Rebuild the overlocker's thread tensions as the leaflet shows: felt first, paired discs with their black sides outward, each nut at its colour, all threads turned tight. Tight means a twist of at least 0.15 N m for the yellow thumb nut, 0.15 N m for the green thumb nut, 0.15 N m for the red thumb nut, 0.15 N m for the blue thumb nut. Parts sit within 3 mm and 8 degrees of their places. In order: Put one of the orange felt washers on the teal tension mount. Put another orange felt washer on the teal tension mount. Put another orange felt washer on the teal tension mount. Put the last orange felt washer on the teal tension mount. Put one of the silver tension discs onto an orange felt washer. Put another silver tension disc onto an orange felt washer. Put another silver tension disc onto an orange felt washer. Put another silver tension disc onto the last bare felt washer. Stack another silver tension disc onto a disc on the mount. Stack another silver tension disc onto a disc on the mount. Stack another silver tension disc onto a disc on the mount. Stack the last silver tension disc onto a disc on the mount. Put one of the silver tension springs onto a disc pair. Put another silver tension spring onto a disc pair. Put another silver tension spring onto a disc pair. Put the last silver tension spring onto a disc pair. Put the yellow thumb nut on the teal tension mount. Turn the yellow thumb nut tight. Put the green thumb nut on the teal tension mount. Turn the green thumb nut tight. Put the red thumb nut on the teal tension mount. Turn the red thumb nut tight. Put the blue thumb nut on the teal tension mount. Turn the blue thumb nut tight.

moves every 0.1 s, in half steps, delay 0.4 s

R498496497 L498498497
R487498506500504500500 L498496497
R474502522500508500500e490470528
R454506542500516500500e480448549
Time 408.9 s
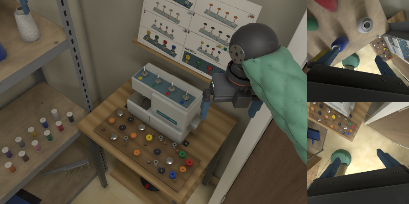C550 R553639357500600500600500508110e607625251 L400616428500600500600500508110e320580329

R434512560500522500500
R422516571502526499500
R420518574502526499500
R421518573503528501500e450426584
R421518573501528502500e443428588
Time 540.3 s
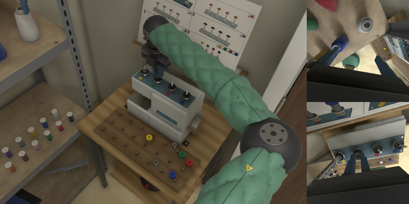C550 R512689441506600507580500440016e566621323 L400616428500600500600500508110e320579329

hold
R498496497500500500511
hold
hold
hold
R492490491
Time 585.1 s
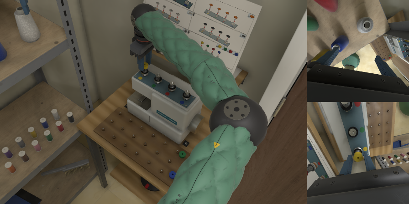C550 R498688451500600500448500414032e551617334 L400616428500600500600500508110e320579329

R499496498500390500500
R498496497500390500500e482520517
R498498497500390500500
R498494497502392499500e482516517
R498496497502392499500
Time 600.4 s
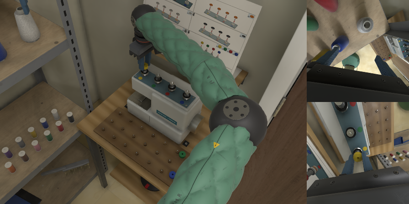C550 R498688451500600500435500424024e550618335 L400616428500600500600500508110e320579329

R498496497502388499500
R498496497502384499500e484520515
R499496496500384500500
R498490497500388500500e482520517
R497478492500422500500e484508513
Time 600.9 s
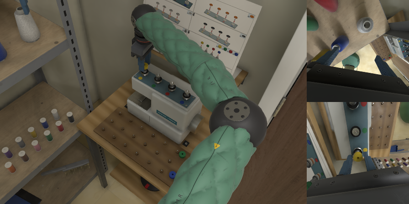C550 R498688451500600500461500408034e551619335 L400616428500600500600500508110e320579329

R493460483500458500500
R491450453500474500500
R492456422502472499500
R504482401500470500500e553500458
R519506394500468500500e561510450
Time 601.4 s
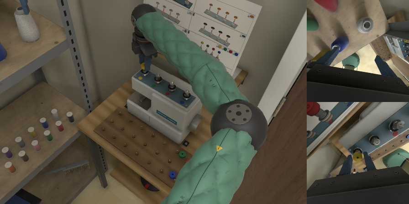C550 R498687450500600500551500414034e552620334 L400616428500600500600500508110e320579329

R532526400497466499500e561522448
R538538405497468499500e556530451
R545546408497468499500e559534444
R550548412500466500500e555534445
R551552418500466500500
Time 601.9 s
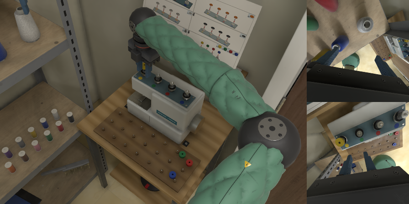C550 R499681431500600501572501431034e566618322 L400616427500600500600500508110e320579329

R555556423500468500500
R555564428497468499500
R556566436497468499500
R557572441500466500500e533536452
R557576448500466500500e526528459
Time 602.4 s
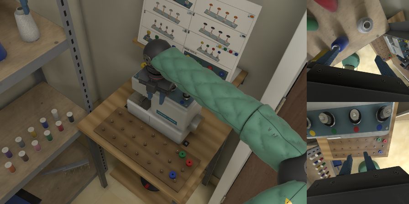C550 R510691411500600501588500453034e583625304 L400616428500600500600500508110e320579329

R552582456500470500500
R550588463500474500500
R543588474500486500500
R535588484
R524576493e492518517
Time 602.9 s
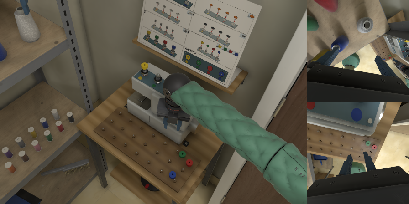C550 R526711393500600501599500484034e595634288 L400616428500600500600500508110e320579329

R515566497e489514524
R504546499e487512528
R501534497e488512525
R499516498
R499504498
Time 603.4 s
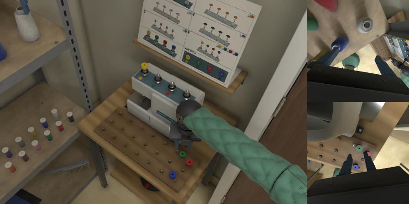C550 R537735388500600500600500495034e598641283 L400616428500600500600500508110e320580329

hold
hold
hold
R499506498502494499500
R500516500504488499500
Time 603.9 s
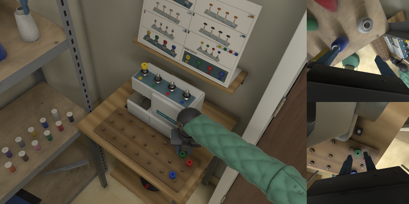C550 R538743388500600500600500495034e597643284 L400616428500600500600500508110e320580329

R500522500
R499520498
R499512498
R499502498
hold
hold
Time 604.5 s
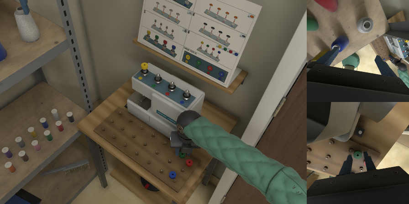C550 R538746388500600502600500501034e597644285 L400616428500600500600500508110e320580329

R499496498502500499493
hold
R499496498500500500500
R498496497500500500493
hold
hold
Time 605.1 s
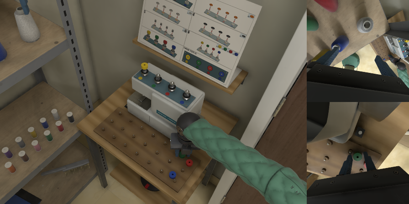C550 R538748388500600502600500501034e597644285 L400616428500600500600500508110e320580329

R497486499
R497466499500500500493
R491438504
R479412509e491476515
R469398518500500500504
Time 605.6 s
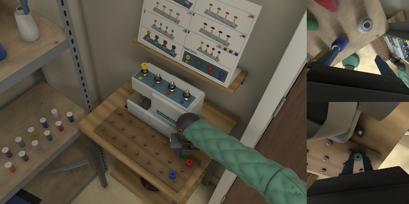C550 R538748388500600503600500500025e597644285 L400616428500600500600500508110e320580329

R460394526
R456396531500498500500
R453402534497494499500e473470549
R453402538500486500500e467466555
R452404544500478500500e464464558
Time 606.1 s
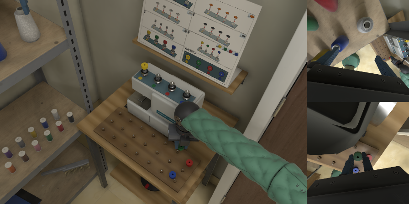C550 R534733391500600503600500500025e597640285 L400616427500600500600500508110e320580329

R454408547500472500500
R453408552500468500500
R455412556500468500500
R457414562500468500500
R461418571502468499500e439468574
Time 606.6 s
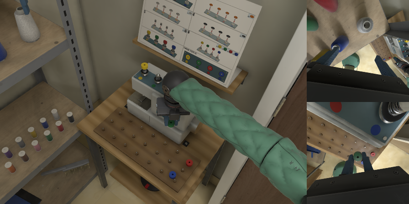C550 R524710399500600503600500507025e591632294 L400616428500600500600500508110e320580329

R465428581502468499500e430468580
R474446584502470499500e429480578
R486468588502474499500e430494575
R501492578502482499500e439508564
R511514560e450512552
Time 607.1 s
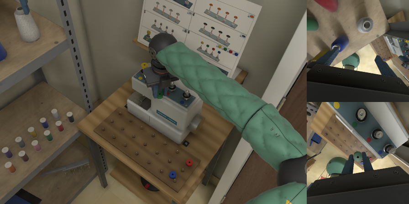C550 R512686417499600502593501538025e580623308 L400616428500600500600500508110e320580329

R515522538e465518538
R514518522
R509510511
R501502502
hold
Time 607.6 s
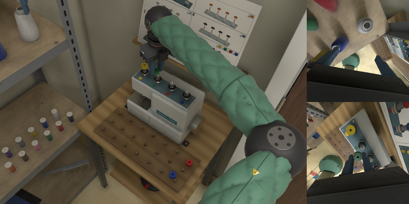C550 R509680437499600501584500555025e567620322 L400616428500600500600500508110e320579329

hold
hold
R499500498
R499502498
R498510497
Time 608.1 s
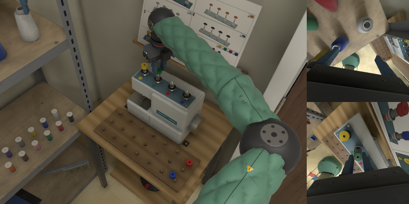C550 R512684441499600502584500555025e566622323 L400616427500600500600500508110e320579329

R498514497
hold
hold
hold
R501500497500500500510
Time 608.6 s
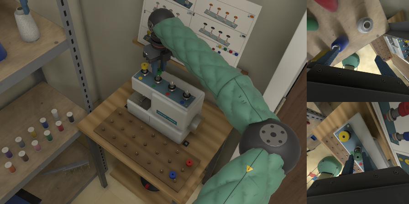C550 R512685441499600502584500554025e566623324 L400616428500600500600500508110e320579329

R501500497500500500508
hold
hold
R496496498499492498500
R496496498499480498500
R496496498499470498500
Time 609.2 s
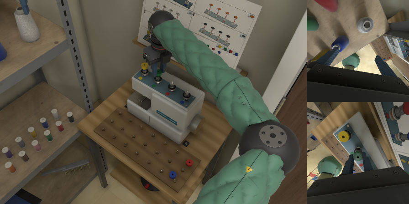C550 R512686441498600502584500555030e566623324 L400616428500600500600500508110e320579329

R498498497498468497500e478506522
R498498497498450497500
R499496498499416498500e480510520
R501496497500394500500
R499494498501384502500e487516513
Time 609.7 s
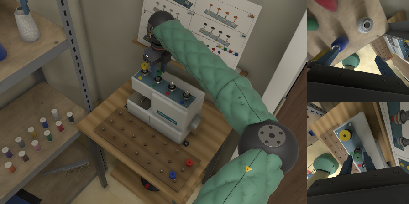C550 R512687441499600501577500564033e566624324 L400616428500600500600500508110e320579329

R498496497500382500500
R498496497502386499500e485514517
R496496498502382499500
R498496497500382500500e486514514
R498496497500386500500
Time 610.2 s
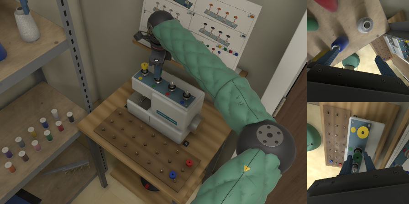C550 R512687441499600500512500599033e565625325 L400616428500600500600500508110e320579329

R499494498500384500500e484512515
R499496498500382500500
R496496498502384499500e486512514
R498496497502410499500
R498496497500452500500
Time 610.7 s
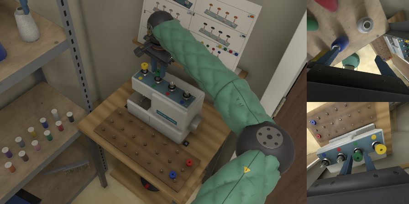C550 R512687441500600500421500561033e565627325 L400616428500600500600500508110e320579329

hold
hold
R498496497500500500500
hold
hold
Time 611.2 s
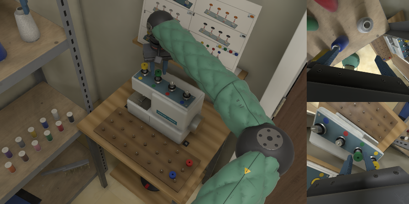C550 R512687441500600500402500482033e565628325 L400616428500600500600500508110e320579329

R499496498500500500493
hold
hold
R499496498502500499492
hold
hold
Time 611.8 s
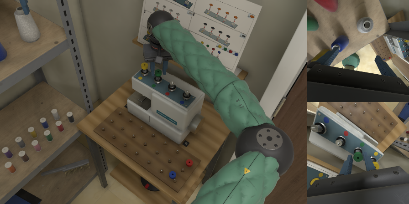C550 R512687441500600499402500482028e565628325 L400616428500600500600500508110e320579329

R499496498500526500500
R499496498500568500500e482502517
R499496498500600500500
R499496498500612500500e484500513
R499496498500618500500
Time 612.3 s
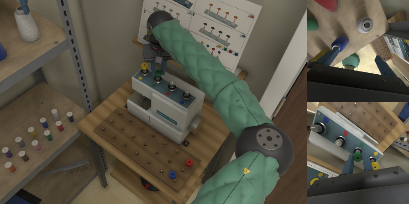C550 R511687441500600500401500483025e565628325 L400616428500600500600500508110e320579329

R499496498500618500500e482498517
R499496498500614500500
R499496498500616500500e484498513
R499496498500614500500
R499496498500616500500e484500513
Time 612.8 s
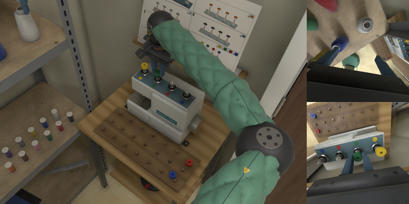C550 R512687441500600500419500559025e565627325 L400616428500600500600500508110e320579329

R499496498500614500500
R499496498500616500500e482500517
R499496498500616500500
R499496498500616500500e483496514
R499496498500614500500
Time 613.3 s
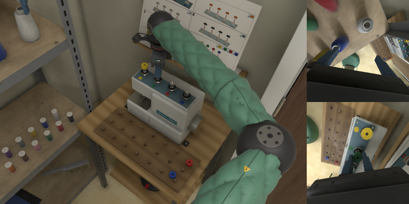C550 R512687441500600500519500598025e565625325 L400616428500600500600500508110e320579329

R499496498500614500500e480496518
R499496498500614500500
R499496498500614500500e479496519
R499496498500612500500
R499496498500614500500e481496515
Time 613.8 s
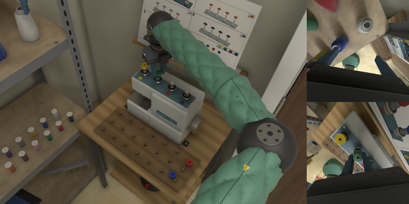C550 R512687441500600500594500534025e565623325 L400616428500600500600500508110e320579329

R499496498501614502500
R499496498500614500500e481496515
R499496498500614500500
R499496498500614500500e481498515
R499496498500614500500
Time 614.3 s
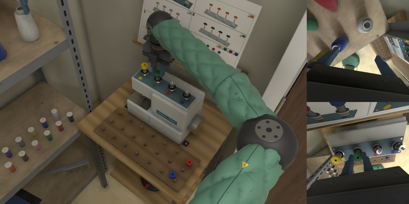C550 R511687441500600500578500437025e564620325 L400616428500600500600500508110e320579329

R499496498500616500500e481496515
R499496498500616500500
R499496498500616500500e479492516
R499496498500590500500
R499496498499546498500
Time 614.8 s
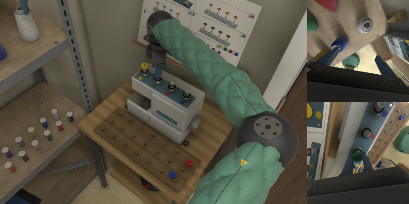C550 R511688441500600500488500401025e563618325 L400616428500600500600500508110e320580329

hold
hold
hold
R499496498502498499510
R499496498502498499507
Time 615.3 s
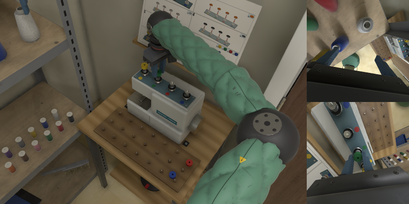C550 R511688441500600499425500434025e562615325 L400616428500600500600500508110e320579329

hold
hold
R498494497500476500500
R499494496500436500500
R499496496500404500500e488520515
R498498497500392500500
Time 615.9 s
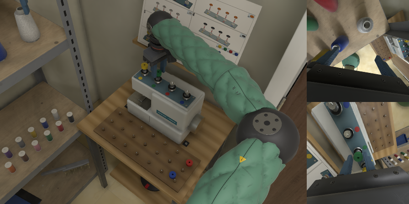C550 R512688441500600500425500434032e562615325 L400616428500600500600500508110e320579329

R496494498500390500500e485516517
R498496497500392500500
R499496498500392500500
R499498498500390500500e487522516
R499496498500390500500
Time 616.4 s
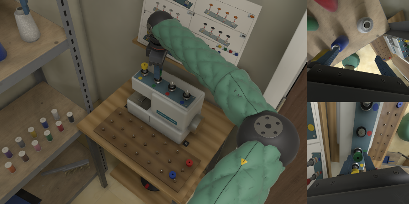C550 R512688441500600500484500401032e563617325 L400616428500600500600500508110e320579329

R498494497500390500500e485514517
R498496497500392500500
R498496497502392499500e487516516
R499498496502394499500
R499494498500390500500e485516517
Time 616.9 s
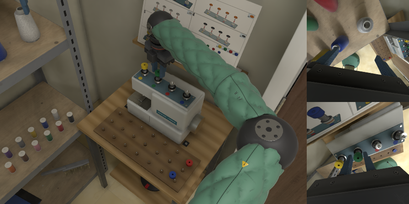C550 R512688441500600500573500432032e564620325 L400616428500600500600500508110e320579329

R499496498500390500500
R496496498500390500500e483514518
R498498497500390500500
R499494498500392500500e483516518
R501496497502392499500
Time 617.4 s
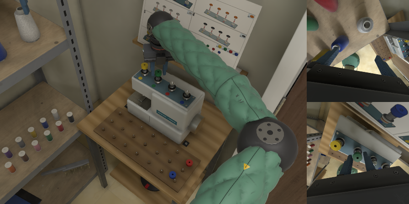C550 R512687441500600500598500521032e565622324 L400616428500600500600500508110e320579329

R498496497502392499500e485514517
R498496497500392500500
R496494498500394500500e482512519
R498496497502390499500
R498496497502390499500e485514517
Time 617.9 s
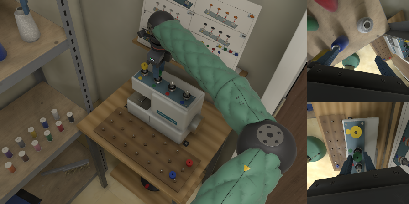C550 R512688441500600500536500593032e565625325 L400616428500600500600500508110e320579329

R498496497500392500500
R499496498500392500500e482510519
R499498498500392500500
R499494498502392499500
R498496497502392499500e487516513
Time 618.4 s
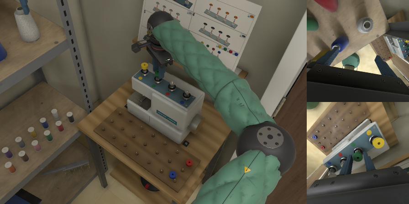C550 R512688441500600500451500587032e565626325 L400616428500600500600500508110e320579329

R498496497500390500500
R498496497500414500500e484508515
R498496497500456500500
hold
hold
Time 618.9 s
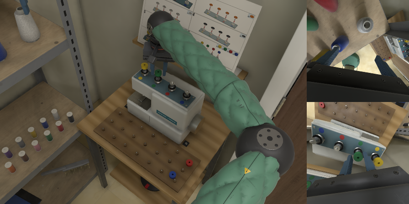C550 R512688441500600500400500499032e566628325 L400616428500600500600500508110e320579329

hold
R499496498500502500493
hold
hold
R496496498500500500493
R499496498500500500493
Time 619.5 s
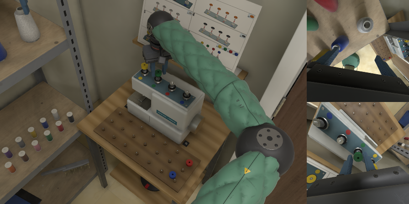C550 R512687441500600500405500470032e565628325 L400616428500600500600500508110e320579329

hold
R499496498500522500493
R499496498500564500500
R499496498500596500500e484500513
R499496498500608500500
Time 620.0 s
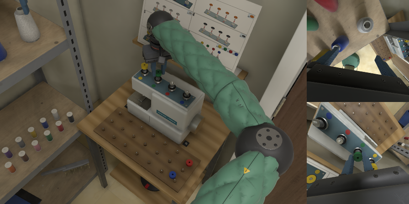C550 R511687441500600499404500471025e565628325 L400616428500600500600500508110e320579329

R499496498502610499500
R499496498502610499500e484502515
R499496498500608500500
R499496498500610500500e482500517
R499496498500608500500
